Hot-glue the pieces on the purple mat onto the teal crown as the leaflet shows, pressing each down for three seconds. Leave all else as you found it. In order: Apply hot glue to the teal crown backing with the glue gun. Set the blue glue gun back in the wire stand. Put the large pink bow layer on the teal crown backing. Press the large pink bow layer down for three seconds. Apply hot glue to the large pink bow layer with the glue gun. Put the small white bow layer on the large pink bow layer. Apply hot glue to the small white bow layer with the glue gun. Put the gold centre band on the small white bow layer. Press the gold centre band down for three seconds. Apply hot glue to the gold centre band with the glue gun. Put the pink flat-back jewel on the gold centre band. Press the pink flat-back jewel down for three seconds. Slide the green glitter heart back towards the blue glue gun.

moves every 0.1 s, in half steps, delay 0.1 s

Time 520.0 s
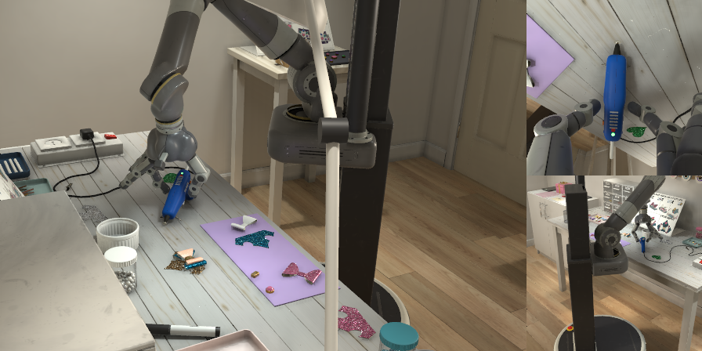C523 R454664614507596527403500523044t500465675i530625657m500533678r470625657e466550680

Rt500504500m500495500
Rt500504501m500495500
Rt500504501m500495500
Rt500504500m500495500
Rt500501500m500499500
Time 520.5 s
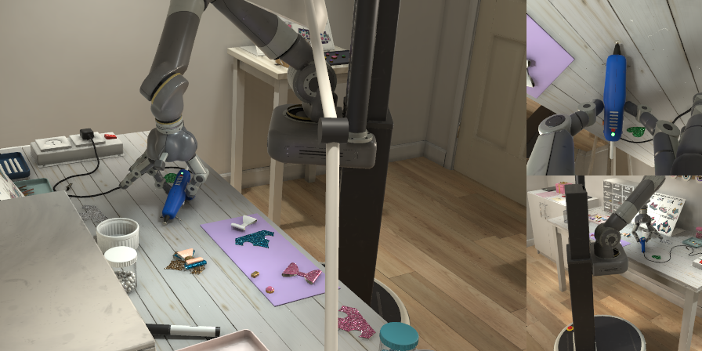C523 R454664614507596527403500523033t500470676i530625657m500526678r470625657e466550680

Rt500508497i500497503m500486495r500497503
Rt500517494i500493506m500474489r500493506
Rt500523491i500493506m500465484r500493506
Ri500493506r500493506
Rt500523491i500492506r500492506
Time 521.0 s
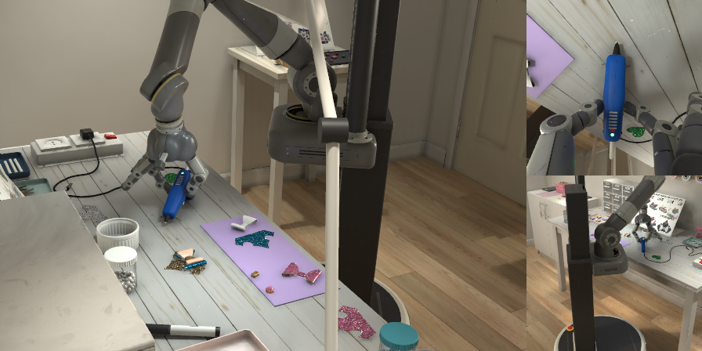C523 R454664614507596527403500523029t500472676i530620661m500524677r470620661e466550680

Ri500492506r500492506
Ri500492506r500492506
Ri500492505r500492505
hold
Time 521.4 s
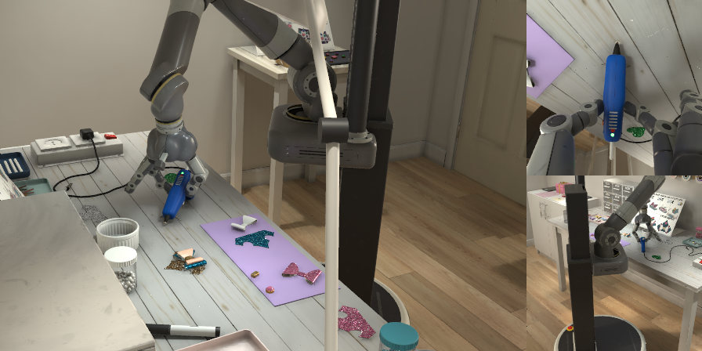C523 R454664614507596527403500523028t500472675i530611668m500524677r470612668e466550680

R500496500i500497502r500497502
R500476500i500496502r500496502
R504456499500498500500
R514452489502490502500
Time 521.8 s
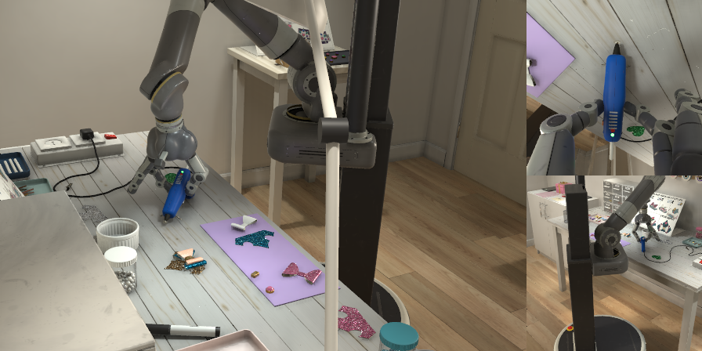C523 R454662614507596527403500523028t500472675i530606671m500524677r470606671e467549681

R526462478502480502500i500497502r500497502
R538476467502472500500i500496502r500496502
R543488464502468500500e508504470
R545494461504468499500i500499500r500499500
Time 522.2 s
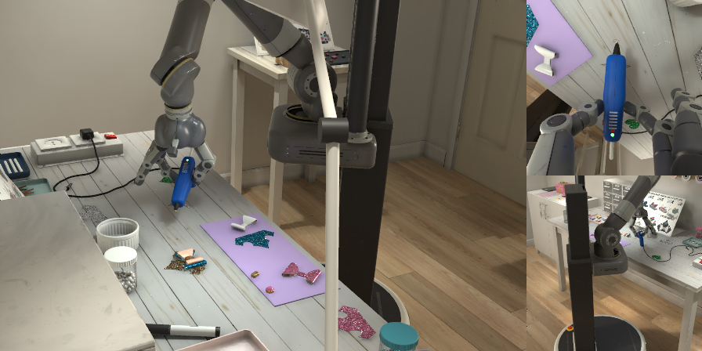C523 R459654609502596528400500510028t500472675i530601674m500524677r470601674e472545678

R545496461504466499500i500499500r500499500
R545496461502466500500i500498500m500467486r500498500
R545496461500468500500
R545496461502468500500i500497501r500497501
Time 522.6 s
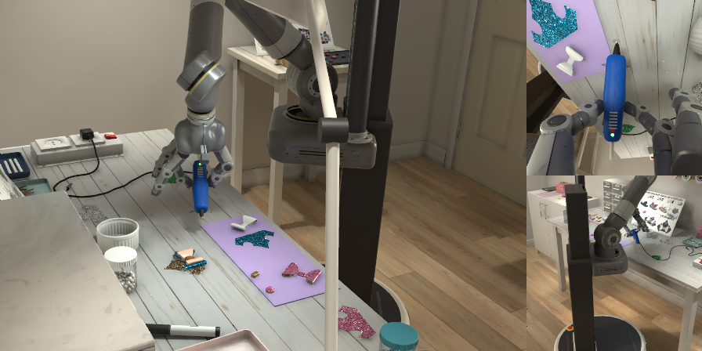C523 R469653600495595530401500483028t500472675i530598675m500524677r470598675e474547670

R545494461502466502500
R543496464500468502500
R540496467500470500500e510506471
R531496475500476500500e505506476
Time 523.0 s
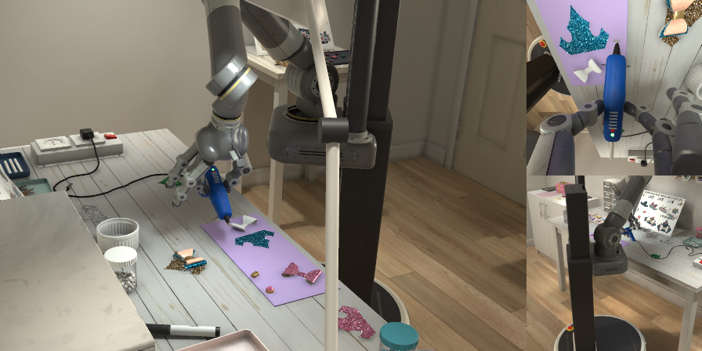C523 R479652592486595529409500459028t500472675i530595676m500524677r470595676e478547662

R521498483500484500500
R511498493
R503498497500498500500
hold
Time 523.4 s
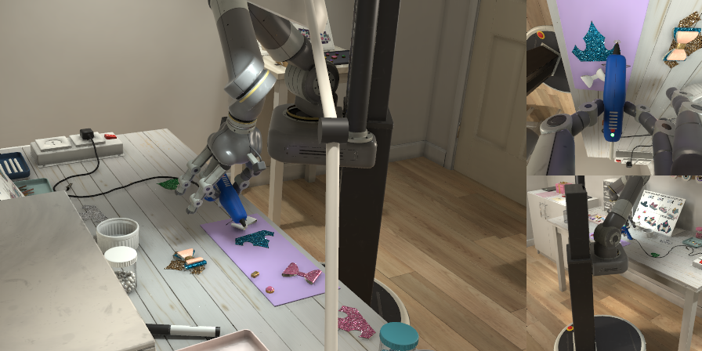C523 R484652588483595528415500448028t500472675i530595676m500524677r470595676e479548658

hold
hold
hold
hold
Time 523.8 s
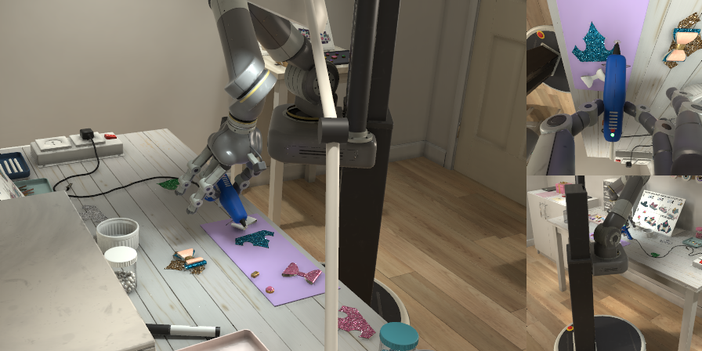C523 R484652587483595528415500447028t500472675i530595676m500524677r470595676e479548658

R510496506512500508500
R519494510524500515500
R528494508529500518500
R527494512533500521500
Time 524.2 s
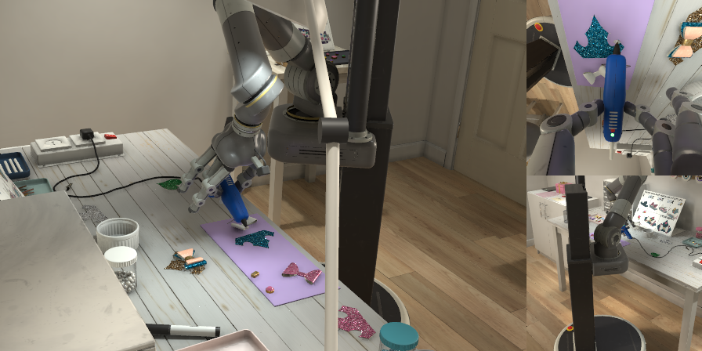C523 R485651589478591536415500448028t500472675i530595676m500524677r470595676e483548653

R528496514533500521500
R529500512531500520500
R521508510524500515500
R512520506515500511500
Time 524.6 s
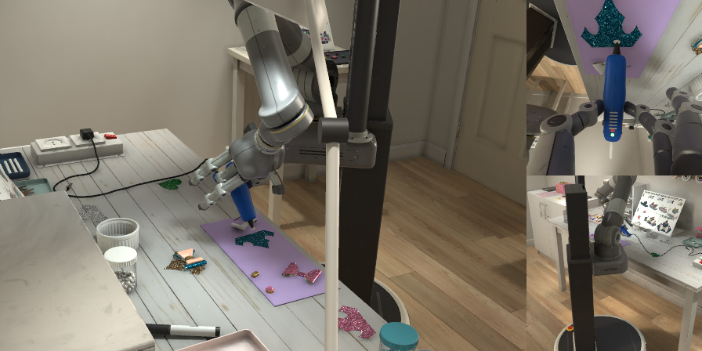C523 R491650592466575556415500448028t500472675i530595676m500524677r470595676e494552638

R505526503508500506500
R502524502
R500514500
hold
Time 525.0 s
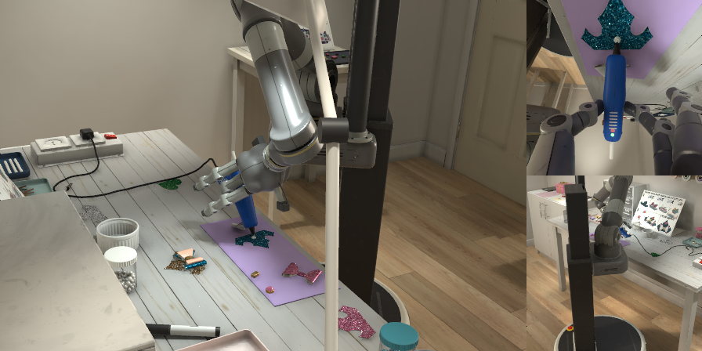C523 R493655593462569561415499448028t500472675i530595676m500524677r470595676e496557632

hold
hold
R500474502
R497454503500502498500e503478522
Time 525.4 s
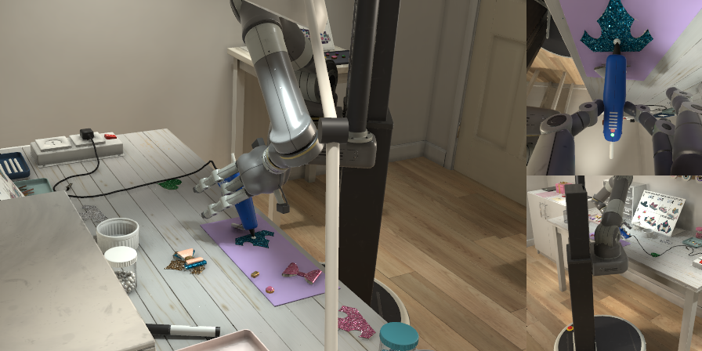C523 R493656593462569561415499448028t500472675i530595676m500524677r470595676e496557632

R476456512493512495500
R452472523486526491500
R434490533479536490500
R425504539475540491500
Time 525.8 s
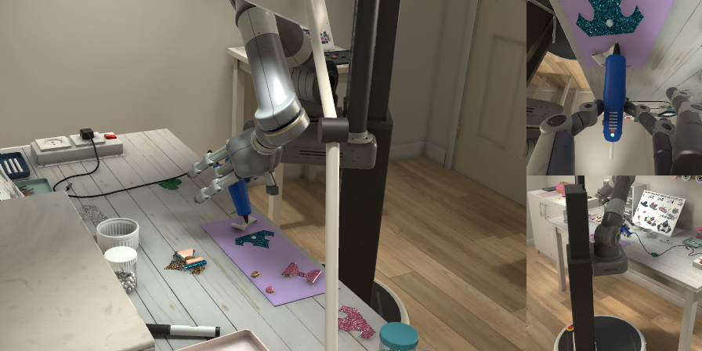C523 R488648595471574560410500457028t500472675i530595676m500524677r470595676e493551641

R421512542472542492500e434484589
R421512542470544492500e439486594
R421512542470544496500e453486593
R425512539471542498500
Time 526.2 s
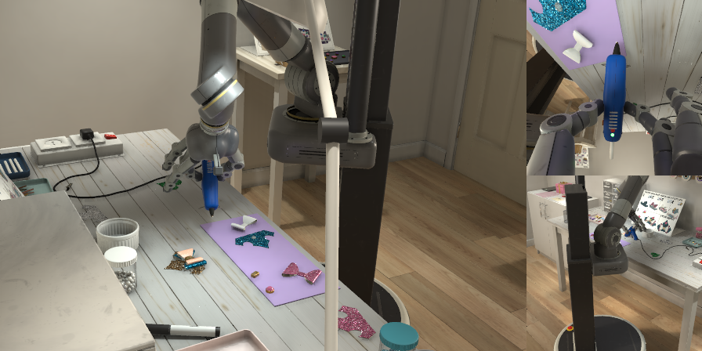C523 R471650604494587549401500488028t500472675i530595676m500524677r470595676e479548660

R433514538473538500500
R442516534478532503500
R464528520484520504500
R482538510492510502500
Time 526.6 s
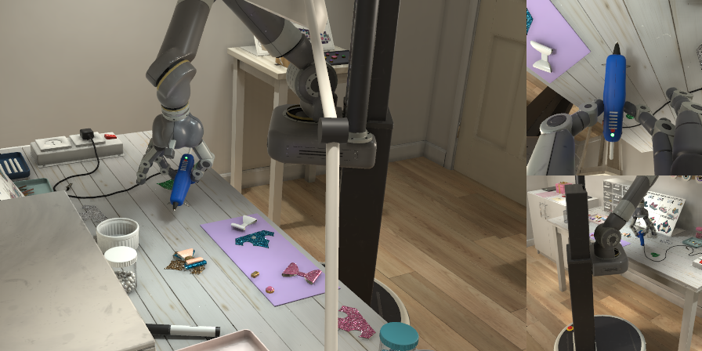C523 R456654612505595531401500517028t500472675i530595676m500524677r470595676e473545677

R491534504496506501500
R497524503e484514502
R500518502
R500516500
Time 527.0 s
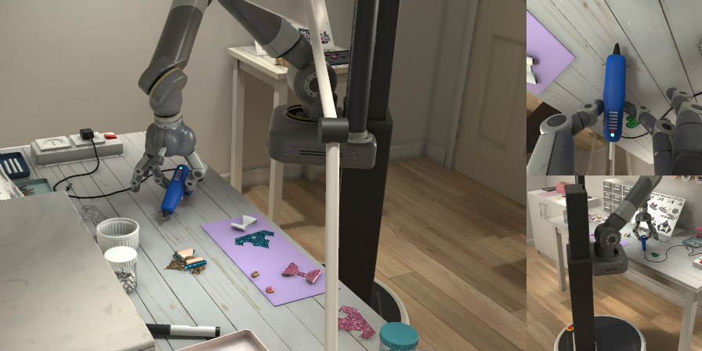C523 R453661614506596527403500523028t500472675i530595676m500524677r470595676e469548679

R500508500
R500502500t500517494m500475491
Rt500506498m500491497
Rt500499500m500501500
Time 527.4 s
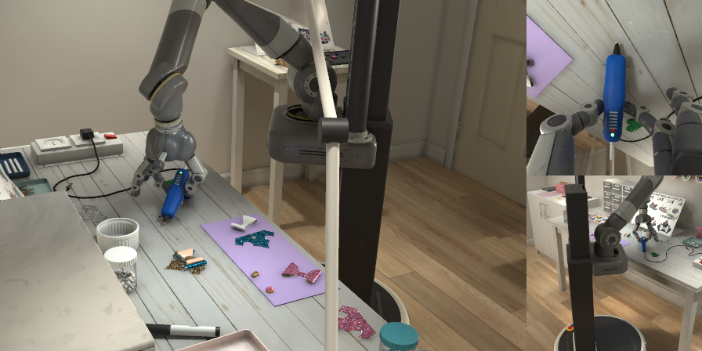C523 R453664614506596527403500522028t500472675i530595676m500524677r470595676e468549679

Rt500498500m500502500
Rt500497500m500502500
Rt500496500m500503500
hold
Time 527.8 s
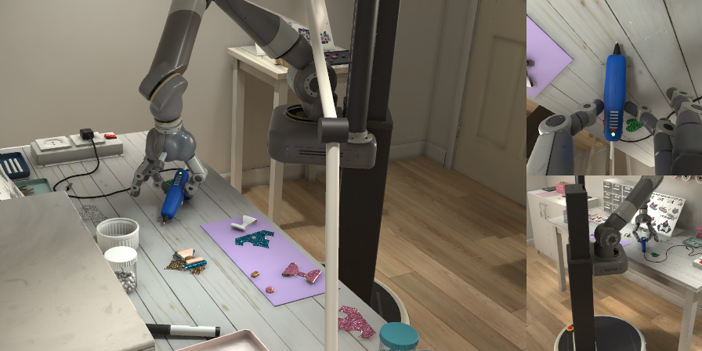C523 R453664614506596527403500522034t500470675i530595676m500527678r470595676e468549679

Rt500498500i500502499r500502499
Ri500515492m500502500r500515492
Rt500499500i500517491r500517491
R502498500t500496500i500517490m500505500r500517490
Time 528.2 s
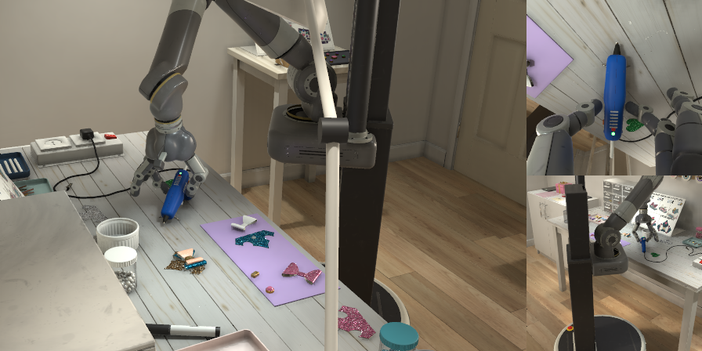C523 R453664614506596527403500522039t500467676i530598675m500530678r470598675e468549679

R501482496t500490500i500515489m500510500r500515489
R498464490i500513490r500513490
R497446486i500510492r500510492
R496440484
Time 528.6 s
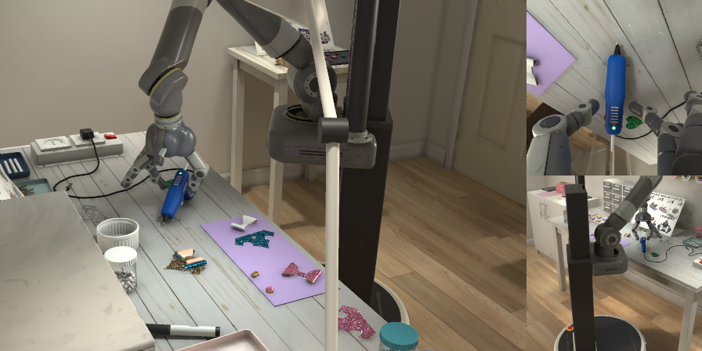C523 R453659612506596527403500522054t500461676i530619662m500538678r470619662e470547679

R496450484
R498466490
R499484496i500501499r500501499
R500494500
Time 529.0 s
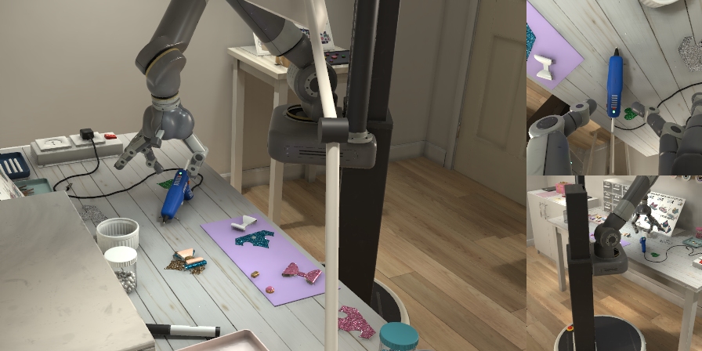C523 R453649609506596527403500522059t500458675i530624658m500540678r470624658e474544678

hold
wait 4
Rt500497502m500503501
Rt500485504m500515503
Rt500467505m500532504
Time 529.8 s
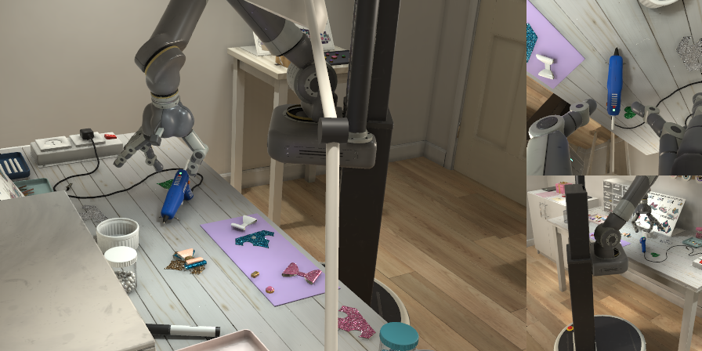C523 R453648609506596527403500522060t500457676i530624657m500540678r470625657e474544678

Rt500456500m500538501
Rt500463497m500536497
hold
hold
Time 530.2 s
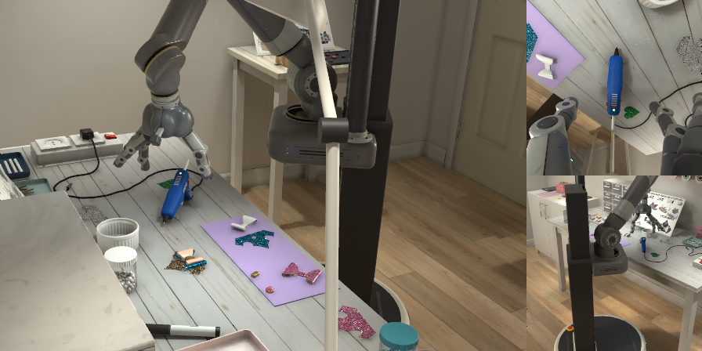C523 R453648609506596527403500522138t500418679i530624657m500579681r470625657e474544678

Rt500494498
Rt500497498
R506502492500496500500t500507499m500493499
R520504481498488500500t500511499m500489499e496506493
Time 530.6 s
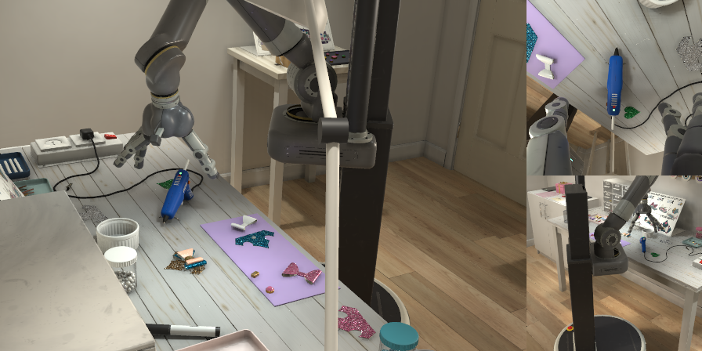C523 R453648609506596527403500522152t500408676i530624657m500590679r470625657e474544678

R534506470496482501500t500511499m500490499
R540508467496480501500t500509499m500489499
R543508464496478501500t500508500m500488500
R545510461494476501500t500507500m500488500
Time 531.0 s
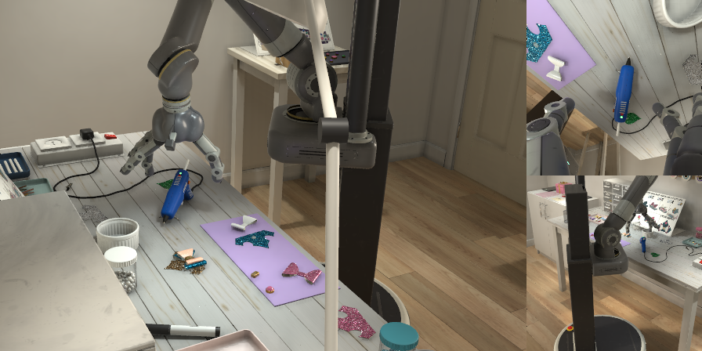C523 R459649603502597525401500510133t500420676i530625657m500577678r470625657e474545675

R547510461494476499500t500507500m500487500
R548510458494476499500t500507500m500488500
R548510458494476499500t500507500m500488500
R548510458494474499500t500508500m500488500e499510476
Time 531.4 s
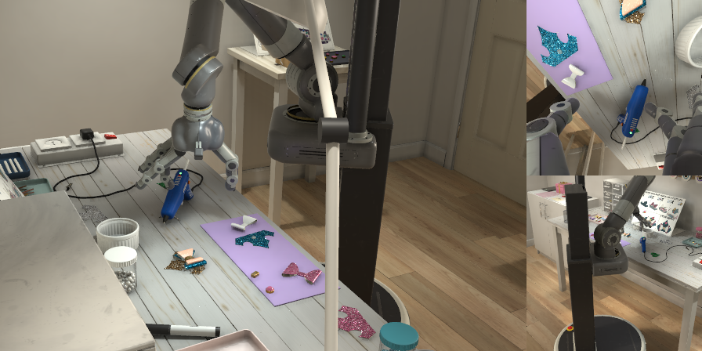C523 R469652594498598522400500492110t500428676i530625657m500561678r470625657e476545670

R546508459494474499500t500509500m500488499e498512474
R546510459496476499500t500509500m500488494e502512473
R548510458494476499500t500510500m500488489e504512472
R548510458494476499500t500510500m500487484
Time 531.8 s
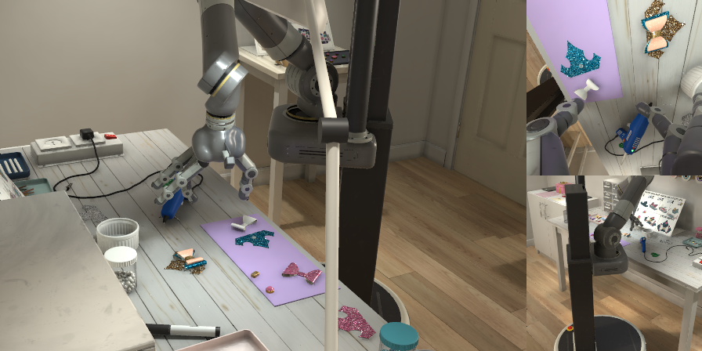C523 R479654585494598517404499472087t500437676i530625657m500547676r470625657e476548664

R547510461494476499500t500510500m500488488
R546510459493474497500t500509500m500489493
R546508459495474497500t500511493m500490498
R546508459495476497500t500512488m500494499
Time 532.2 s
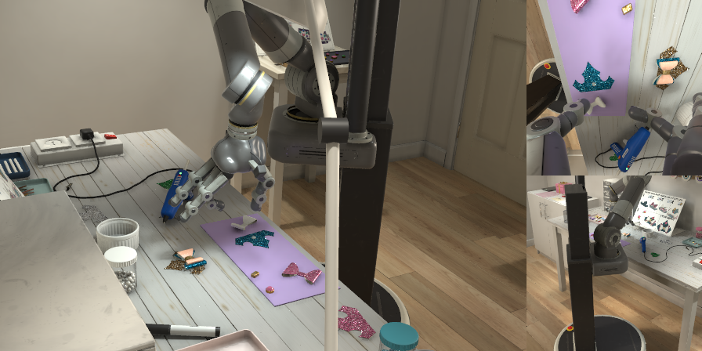C523 R490656575492599512411499454061t500447676i530625657m500531661r470625657e478550657

R546510459495476497500t500512484m500494499
R546510459493476497500t500513487m500496500e501520469
R546510459493476497500t500510492m500496500
R546510459495474497500t500507496m500498500
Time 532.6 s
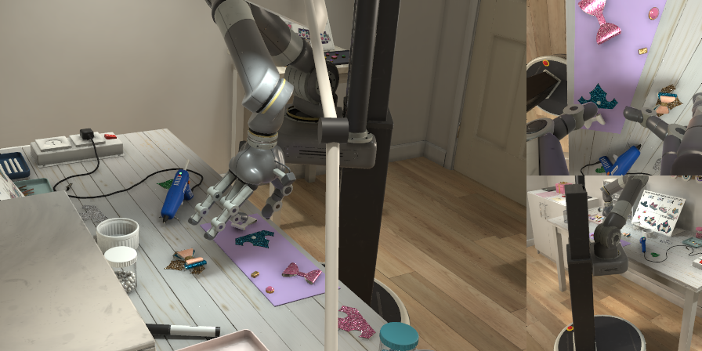C523 R500659565493599507422499438037t500463662i530625657m500524660r470625657e479554649

R548510458495474497500t500505499
R546510459495476495500t500505501
R545510461495476495500t500503501
R544510459495476497500t500504499i500498502m500496498r500498502
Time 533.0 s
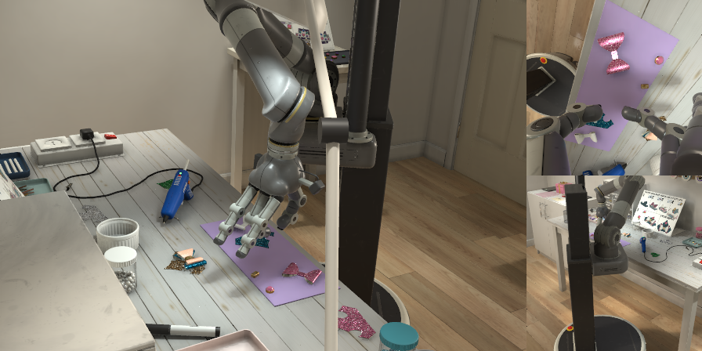C523 R511661556494600503435498424028t500471657i530625657m500522660r470625657e482559641

R543508462495476497500t500503500i500501500m500499500r500501500e509526469
R538508467497480497500t500502499i500499501m500496499r500499501
R531506473497484497500t500505498i500493505m500494497r500493505
R529504473497484497500t500502500i500500499m500502500r500500499
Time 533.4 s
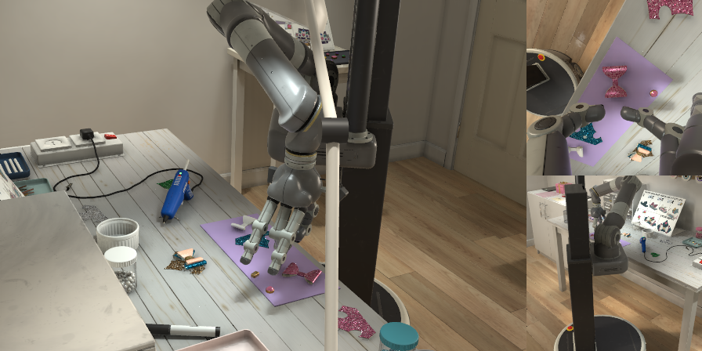C523 R520663547497600500450498413022t500474658i530625657m500520660r470625657e485564634

R523504483497488497500i500502498r500502498
R508502492i500504497m500505502r500504497
hold
Ri500501500r500501500
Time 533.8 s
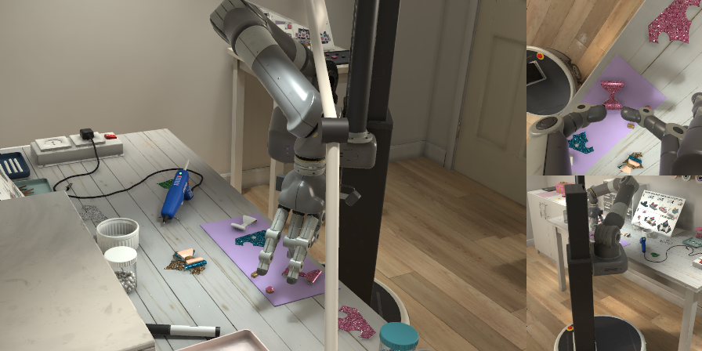C523 R525664543499600498457498410021t500476657i530624657m500521659r470624657e486567631

hold
hold
hold
hold
R500518502
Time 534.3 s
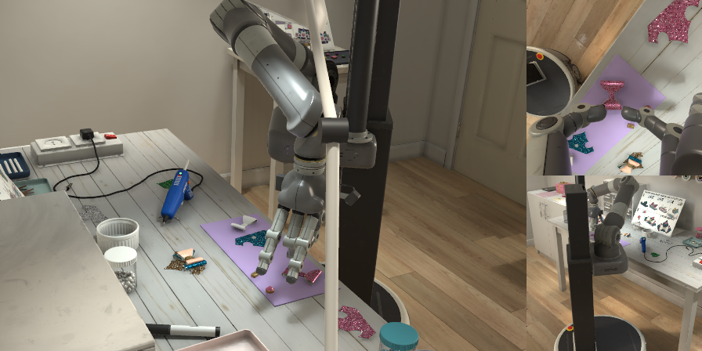C523 R525664543499600498457497410022t500476658i530625657m500521660r470625657e486567631

R502536502500498500500
R502542500
R502538502
R500530502
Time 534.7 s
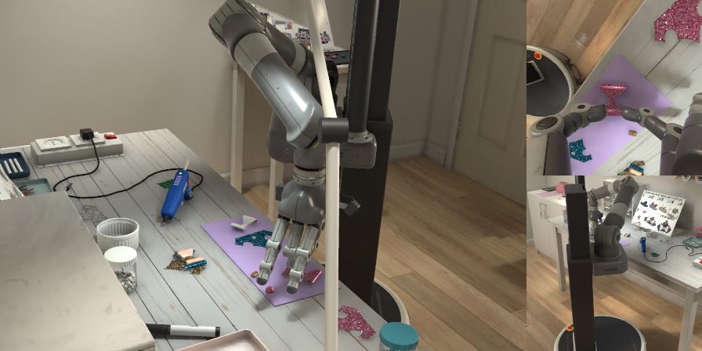C523 R525670543499600498458498409022t500476658i530625657m500521660r470625657e486569629

R500524500
R500520500e493516495
R500516500
R498510500
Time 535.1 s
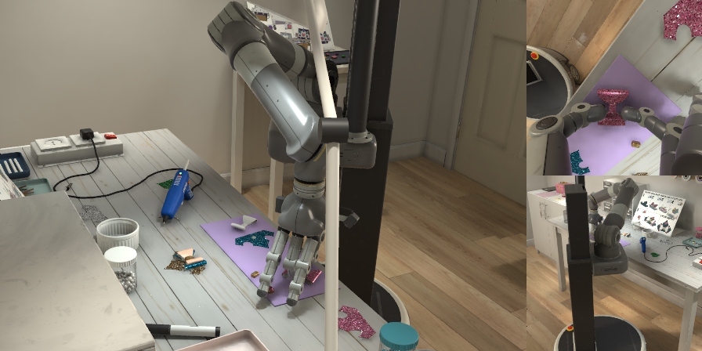C523 R525676543499600498458498409022t500476658i530625657m500521660r470625657e485573628

hold
Rt500504500m500496500
Rt500505501
Rm500496500
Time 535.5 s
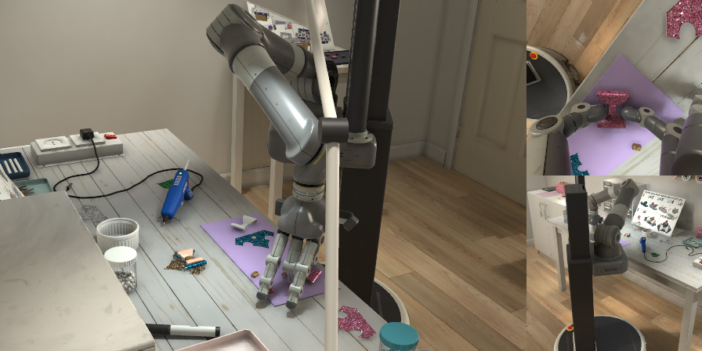C523 R525677543499600498458498409021t500476657i530625657m500521660r470625657e485573628

Rt500504500m500496500
Rt500503500m500496500
Rt500503500m500496500
Rt500503500m500496500
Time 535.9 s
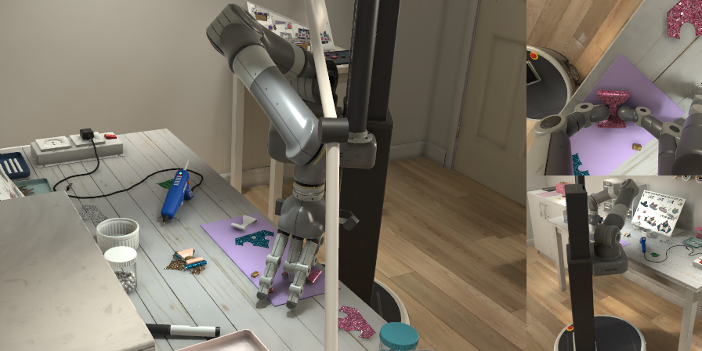C523 R525677543499600498458498409012t500481658i530625657m500516660r470625657e485573628

Rt500504500m500496500
Rt500504500m500496500
Rt500504500m500496500
Rt500499500m500499500
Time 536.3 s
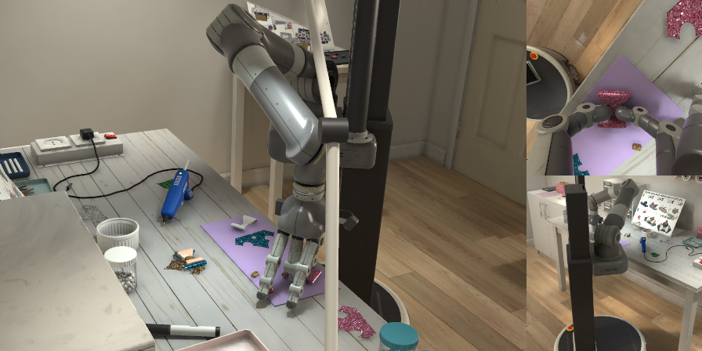C523 R525677543499600498458498409005t500483658i530625657m500512660r470625657e485573628

Rt500500499i500498502m500499499r500498502
Ri500497502r500497502
Rt500501500i500497503m500498499r500497503
Ri500498502r500498502
Ri500496503r500496503
Ri500498502r500498502
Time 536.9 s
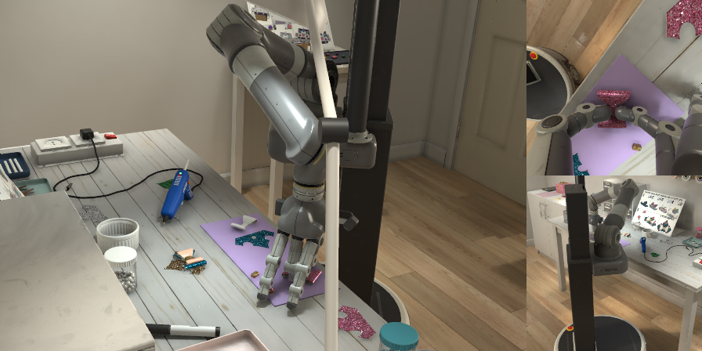C523 R525677543499600498458498409005t500483658i530622659m500511660r470622659e485573628

hold
Ri500499501r500499501
R500500500i500500499r500500499
R500484500
R498468502500502500500i500500499r500500499
R496460509498510500500i500499501r500499501
